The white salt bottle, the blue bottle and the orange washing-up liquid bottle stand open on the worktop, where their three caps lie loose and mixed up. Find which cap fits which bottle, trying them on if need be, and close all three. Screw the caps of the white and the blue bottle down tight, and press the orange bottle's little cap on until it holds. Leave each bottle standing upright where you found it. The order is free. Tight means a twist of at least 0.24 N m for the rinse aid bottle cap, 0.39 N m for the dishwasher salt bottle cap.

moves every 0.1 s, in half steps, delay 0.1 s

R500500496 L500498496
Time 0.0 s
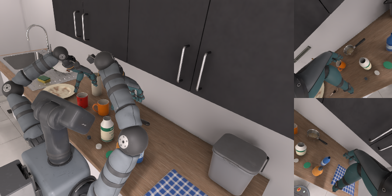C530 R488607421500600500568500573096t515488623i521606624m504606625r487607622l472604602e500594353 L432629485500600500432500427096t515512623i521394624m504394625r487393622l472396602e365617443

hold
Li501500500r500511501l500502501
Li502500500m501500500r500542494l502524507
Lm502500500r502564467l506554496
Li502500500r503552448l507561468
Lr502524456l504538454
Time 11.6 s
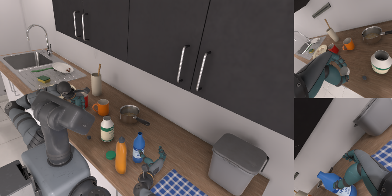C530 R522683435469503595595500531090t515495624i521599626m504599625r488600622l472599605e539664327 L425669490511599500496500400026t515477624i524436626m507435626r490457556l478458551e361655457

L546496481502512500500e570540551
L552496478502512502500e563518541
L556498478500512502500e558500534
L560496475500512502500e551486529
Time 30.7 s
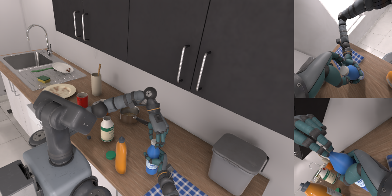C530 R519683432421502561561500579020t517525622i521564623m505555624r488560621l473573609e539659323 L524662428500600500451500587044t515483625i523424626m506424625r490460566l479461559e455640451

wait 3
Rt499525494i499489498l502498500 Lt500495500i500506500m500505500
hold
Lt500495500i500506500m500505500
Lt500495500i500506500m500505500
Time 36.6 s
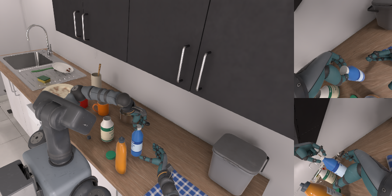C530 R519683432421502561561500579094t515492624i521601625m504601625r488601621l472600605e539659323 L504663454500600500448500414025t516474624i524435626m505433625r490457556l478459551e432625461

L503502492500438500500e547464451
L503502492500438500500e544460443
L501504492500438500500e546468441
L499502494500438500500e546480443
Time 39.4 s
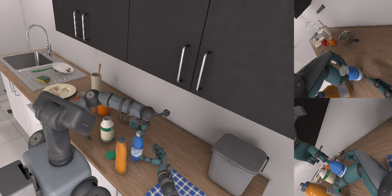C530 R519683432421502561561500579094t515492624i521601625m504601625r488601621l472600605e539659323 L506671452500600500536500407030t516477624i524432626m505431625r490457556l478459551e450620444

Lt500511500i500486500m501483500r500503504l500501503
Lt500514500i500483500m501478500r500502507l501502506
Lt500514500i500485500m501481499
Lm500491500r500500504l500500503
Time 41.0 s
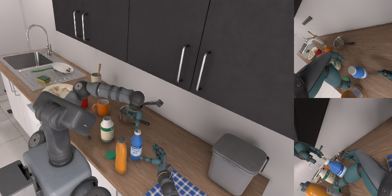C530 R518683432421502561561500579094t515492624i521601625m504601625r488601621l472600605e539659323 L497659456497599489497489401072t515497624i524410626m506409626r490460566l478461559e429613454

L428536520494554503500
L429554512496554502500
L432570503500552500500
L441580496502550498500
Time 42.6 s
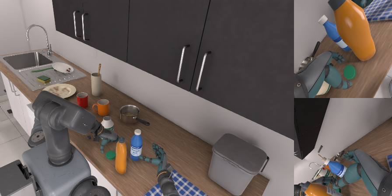C530 R518683433421502561562500579094t515492624i521601625m504601625r488601621l472600605e539659323 L469705454499600500408499462072t515497624i524410626m506410626r490460566l478461559e384648470

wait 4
L500500500
L502500500
hold
L500500498
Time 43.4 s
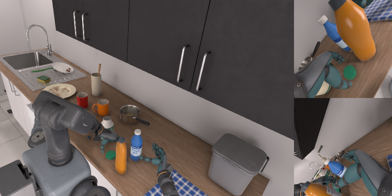C530 R518683433421502561561500579094t515492624i521601625m504601625r488601621l472600605e539659323 L469705454499600500408499462072t515497624i524410626m506410626r490460566l478461559e384647470

hold
hold
L498516498
L498532498
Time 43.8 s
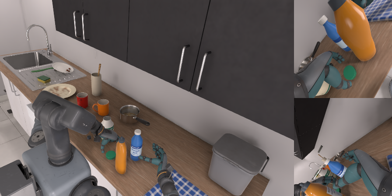C530 R518683433421502561561500579094t515492624i521601625m504601625r488601621l472600605e539659323 L469706454499600500408499462072t515497624i524410626m506410626r490460566l478461559e385648470

L498534498
L498530498500500498500e506510501
L498524496e506506501
L498516498e506504501
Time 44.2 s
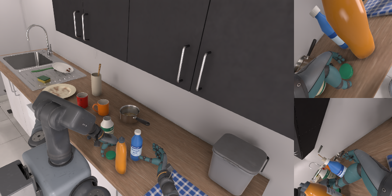C530 R518683433421503561561500579094t515492624i521601625m504601625r488601621l472600605e539659323 L469713454500600500408500462072t515497624i524410626m506410626r490460566l478461559e386651470

L498510498
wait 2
Lt500497500i500501500m500503500
Lt500495500i500503500m500505500
hold
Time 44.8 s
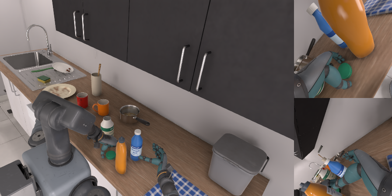C530 R518683433421502561562500579094t515492624i521601625m504601625r488601621l472600605e539659323 L469714454500600500408500462070t515495624i524410626m506410626r490460566l478461559e386651471

Lt500495500i500503500m500505500
Lt500496500i500503500m500505500
Lt499496500i500503500m500505500
Lt499496500i500503500m500505500
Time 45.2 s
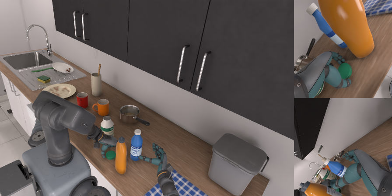C530 R518683433421502561561500579094t515492624i521601625m504601625r488601621l472600605e539659323 L469714454500600500408500462060t516490624i524414626m506416625r490460566l478461559e386651471

Lt500496500i500503500m500505500
Lt500496500i500504500m500505500
Lt500496500i500504500m500505500
Lt500501500i500504500m501500500
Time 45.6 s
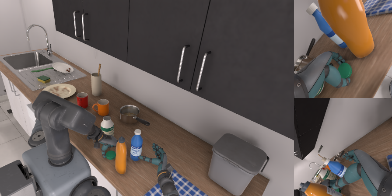C530 R518683433421502561561500579094t515492624i521601625m504601625r488601621l472600605e539659323 L469714454500600500408500462053t515487624i524418626m506419625r490460566l478461559e386651471

Li500505500
Li500506500
hold
Lt500495499i499502499m499503499
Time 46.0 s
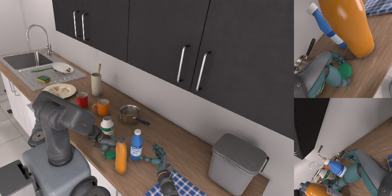C530 R518683433421502561561500579094t515492624i521601625m504601625r488601621l472600605e539659323 L469714454500600500408500462053t515489624i524422626m507419625r490460566l478461559e386651471

Lt501486499i499504499m499506499r500500498l501500498
Lt501480497i499508498m499509498r500500497
Lt501481498i499509499l501500497
L498498500t501481497i499511499m500510498r500500497
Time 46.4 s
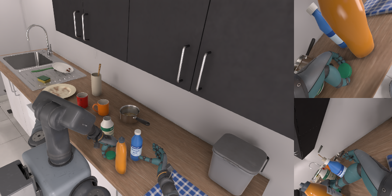C530 R518683433421502561561500579094t515492624i521601625m504601625r488601621l472600605e539659323 L469715453500600500408500462049t515485624i524422625m506420625r490460563l479461557e386651471

L498486500r500500497l501500498
L498470500500498500500l500500498
L498448498498488500500t501481497r500500497l500500498
L498428498496476502500
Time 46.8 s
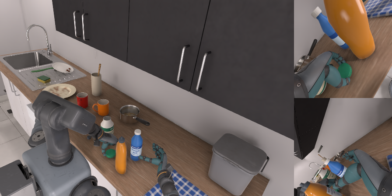C530 R518683433421502561561500579094t515492624i521601625m504601625r488601621l472600605e539659323 L469708454500600499409500458049t515486624i524422626m506421625r490460560l479460554e385648470

L494412499496466502500r500499497l500499498
L490400501496458502500
L488394503496458502500e515440490
L487396505496460502500r500499498l500499498e511440487
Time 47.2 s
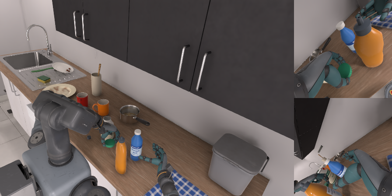C530 R518683433421502561561500579094t515492624i521601625m504601625r488601621l472600605e539659323 L467687454499600496425497434049t515486624i524423626m506421625r490459558l479459553e387638469

L483396512496460500500e508450485
L482398518496460500500e506454483
L479402532498456500500r499499499
L477414547498450500500
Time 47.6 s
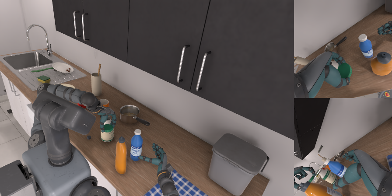C530 R518683433421502561561500579094t515492624i521601625m504601625r488601621l472600605e539659323 L464664459501600493450495413049t515486624i524423626m506421625r490458556l478459551e388627465

L477444567500444502500
L477480583502440502500
L481518587504444502500
L487546582504450504500
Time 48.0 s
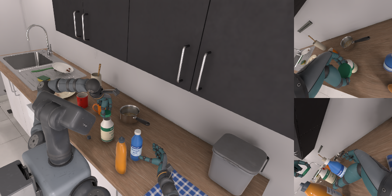C530 R518683433421502561562500579094t515492624i521601625m504601625r488601621l472600605e539659323 L459658476503600494492495400049t515486624i524423626m506421625r490458556l478459551e391625464

L491554569506458503500e521512512
L496550553506464503500e523506510
L498534532506470503500e525500505
L498518516504478504500e524494501
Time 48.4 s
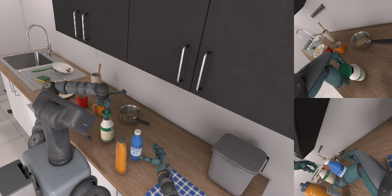C530 R518683433421503562562500579094t515492624i521601625m504601625r488601621l472600605e539659323 L458669488501600499521498402049t515486624i524423626m506421625r490458556l478459551e395627466

L497506506502488502500e516492498
hold
Lt500481497r500499500
hold
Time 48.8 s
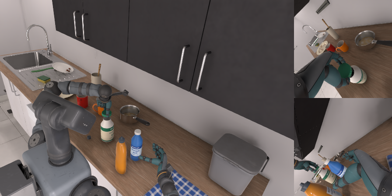C530 R518683433421502561561500579094t515492624i521601625m504601625r488601621l472600605e539659323 L458669489500600500526499404049t515486624i524423626m506421625r490458556l478459551e397626466

hold
L500514500
L498528500500500502500
L498534500
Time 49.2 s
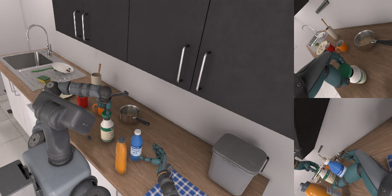C530 R518683433421502561562500579094t515492624i521601625m504601625r488601621l472600605e539659323 L458672490500600500526500403049t514486624i524423626m506421625r490457556l478459551e397627467

L498532500
L498526498
L498520498
L498510498
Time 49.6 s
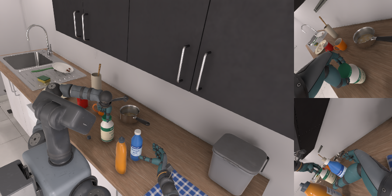C530 R518683433421503561561500579094t515492624i521601625m504601625r488601621l472600605e539659323 L458679490500600500526500403049t514486624i524423626m506421625r490457556l478459551e397629468

hold
L496502498500500500500
hold
Lt501477496i499512498m500511498
L498508498t502467492i498517497m500516496
L498514498500502500500t503466491i498518496m500517496
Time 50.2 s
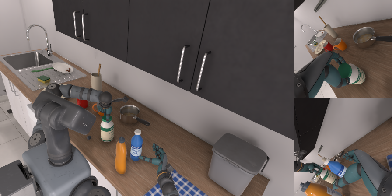C530 R518683432421502561562500579094t515492624i521601625m504601625r488601621l472600605e539659323 L458679490500600500526500403048t514485624i524423626m506421625r490457556l478459551e397630468

L496514498500510502500t503464490i498519496m500518495
L496512498498520502500
L496512498498532500500
L496512498498544500500
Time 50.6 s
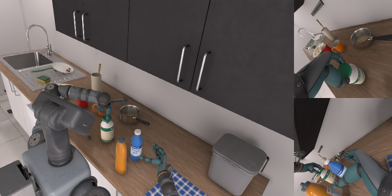C530 R518683432421502561561500579094t515492624i521601625m504601625r488601621l472600605e539659323 L458679490500600501512501401048t515485624i524423625m507421625r490457556l478459551e393631468

L496512498498560502500e449522495
L496514498498574502500e439530491
L496514498498580502500
L496512498498580502500
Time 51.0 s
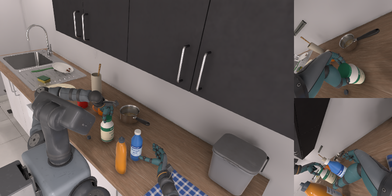C530 R518683432421502561561500579094t515492624i521601625m504601625r488601621l472600605e539659323 L458679489500600500461500408048t515485624i524423625m507421625r490457556l478459551e381637466

L496512498500580500500
L496514498500582500500
L496514498498582502500
L496512498498580502500
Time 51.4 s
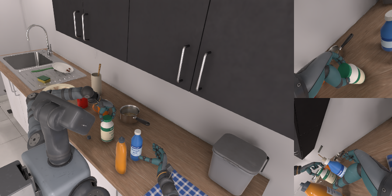C530 R518683432421502561562500579094t515492624i521601625m504601625r488601621l472600605e539659323 L458679489500600500415500447048t515485624i524424625m507422625r490457556l478459551e373644464

L496512498500580500500e498504500
L496514498500582500500
L496514498500582502500
L496512498498580502500
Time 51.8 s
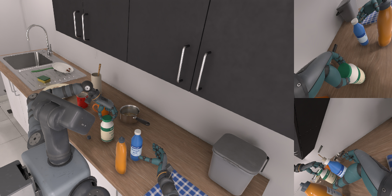C530 R518683432421502562562500579094t515492624i521601625m504601625r488601621l472600605e539659323 L458679489500600501400500505048t515485624i524424625m507422625r490457556l478459551e376644466

L496512498498566500500
L496512498500550500500
L498512498500528500500
hold
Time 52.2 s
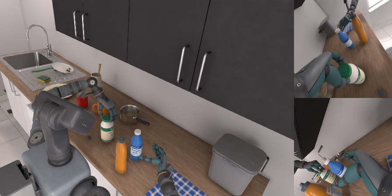C530 R518683433421502561562500579094t515492624i521601625m504601625r488601621l472600605e539659323 L458679489501600500409500541048t515486624i524424625m507422625r490457556l478459551e383644468

hold
L498512498500502502500
hold
R498498500500502500500t500497499i500503499m500503500r500503500l500503498
R490492503496506504500t500495499i500505499m500505500r500506500l500505497
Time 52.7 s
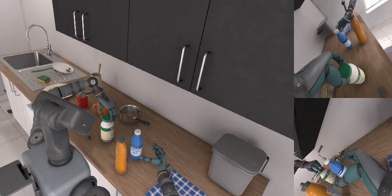C530 R518683433422502562562500578095t515492624i521601625m504602625r488602622l472600605e539659323 L458679489500600500409500542048t515486624i524424625m507422625r490457556l478459551e383643469

R483486506495510509500r500505500
R481480506495512511500l499504498
R483476506495510509500
R485478506495506507500
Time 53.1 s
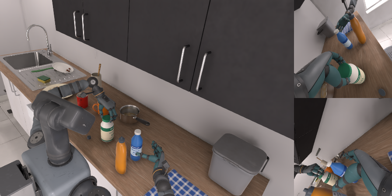C530 R515679434427500568568508573096t515487623i521606624m504606625r488607621l472604603e538662321 L458679489500600500409500542048t515485624i524424625m507422625r490457556l478459551e383643469

R489478505496506504500
R487476505498506504500
R485472508498506504500
R487468509498506504500
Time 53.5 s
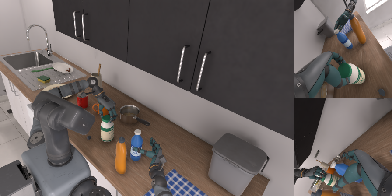C530 R512673436430499571570512570096t515487623i521606624m504606625r488607621l472604602e538661321 L458679489500600500409500542048t515485624i524424625m507422625r490457556l478459551e383643469

R487468507496506504500
R485466508497506506500
R485462510497506506500
R483454512497506506500
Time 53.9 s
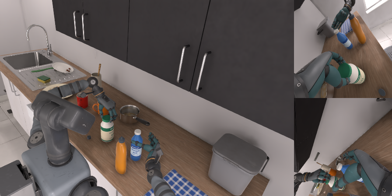C530 R509665438433498574573516567096t515487623i521606624m504606625r488607621l472604602e539651325 L458679489500600500409500542048t515485624i524424625m507422625r490457556l478459551e383643469

R481444514497508506500
R475434515497508506500
R472424517497508508500
R470416521497510508500
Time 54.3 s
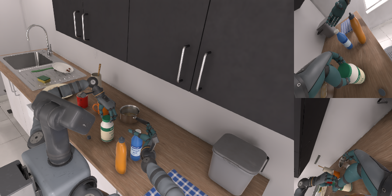C530 R504651442438496578576522562096t515487623i521606624m504606625r488607621l472604602e537635330 L458679489500600500409500542048t515485624i524424625m507422625r490457556l478459551e383643469

R466408524497510508500
R464404524497508508500
R463402526497508508500
R457402527497508508500
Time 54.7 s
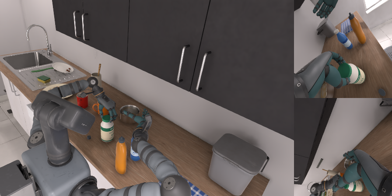C530 R497630448443495582578528555096t515487623i521606624m504606625r488607621l472604602e526613335 L458679489500600500409500542048t515485624i524424625m507422625r490457556l478459551e383643469

R453404527499508508500e420418519
R449410530499508506500e430440524
R439418533499508506500e439456533 Lt501464490i498518496m499516496
R427448532e459472547
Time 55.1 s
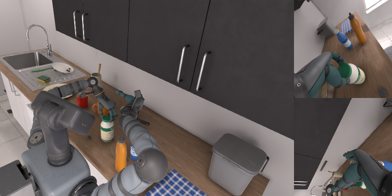C530 R485610456449494586580533550096t515487623i521606624m504606625r488607621l472604602e510599341 L458679489500600500409500542048t515485624i524424625m507422625r490457556l478459551e383644469

R417492529500502502500e470482558
R422536523500500500500
R435568513502498498500
R448588504504494496500
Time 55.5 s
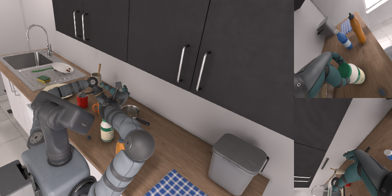C530 R468616461449494586580533550096t515487623i521606624m504606625r488607621l472604602e505596354 L458679489501600500409500542048t515485624i524424625m506422625r490457556l478459551e383643469

R458596499503492494500
R463600496503492492500
R467602496503492492500
R471604495503492492500
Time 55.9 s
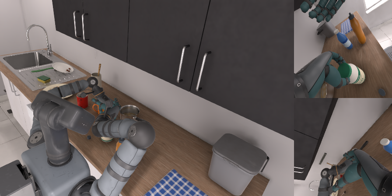C530 R459638461444495583579527555096t515487623i521606624m504606625r488607621l472604602e506603371 L458679489500600500409500542048t515485624i524424625m506422625r490457556l478459551e383643469

R475604493503490492500
R477602492503490492500e509570582
R477604492505490489500e525600582
R479604490505488487500e532618569
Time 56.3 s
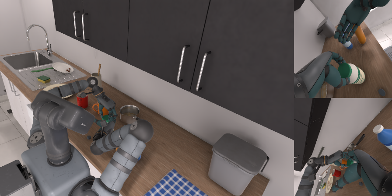C530 R453662460437497578576519562096t515487623i521606624m504606625r488607621l472604602e508619389 L458679489501600500409500542048t515485624i524424625m506422625r490457556l478459551e383643469

R479602490507486487500e534624551
R481590492507486487500e532618531
R485576494507486487500e528600513
R489556495508486485500e520572502
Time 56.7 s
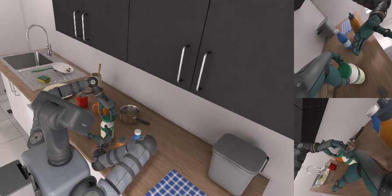C530 R449682458429500571571509570096t515487623i521606624m504606625r488607621l472604602e514644397 L458679489500600500409500542048t515485624i524424625m506422625r490457556l478459551e383643469

R492538497508484485500e521550492
R496520498505488489500e515530490
R500508498
R500500498502498498500
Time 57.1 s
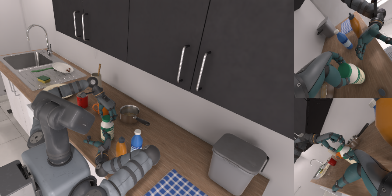C530 R448688458424503565565500576096t515487623i521606624m504606625r488607621l472604602e517652396 L458679489500600500409500542048t515485624i524424625m506422625r490457556l478459551e383643469

hold
hold
L498498498
L498484498500498502500
